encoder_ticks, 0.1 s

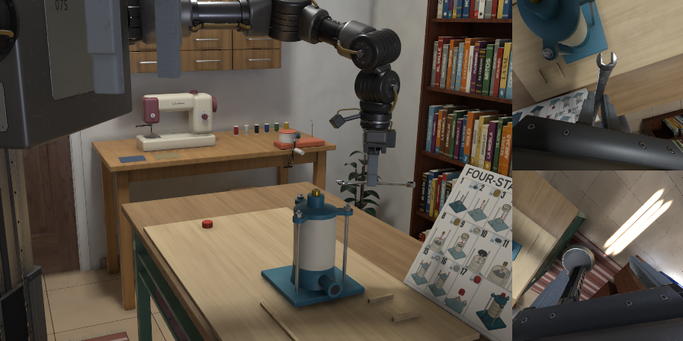R joints -19 135 29 111 -75 40 136, 425 -434 537, 0 0 -100, 0 -100 0, 110. L joints 94 35 -113 71 -71 9 130, 606 371 232, 0 0 -100, -7 100 0, 13. Torso joints 925. Base. Camera 622 -879 579, -21 94 -26, 98 22 0
1830,3588,2377,3306,1200,2502,3592,110,3113,2450,766,2853,1235,2154,3531,13,925,0,0,2048

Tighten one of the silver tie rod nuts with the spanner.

1829,3586,2377,3308,1201,2499,3593,110,3104,2417,773,2812,1231,2161,3639,11,927,0,0,2048
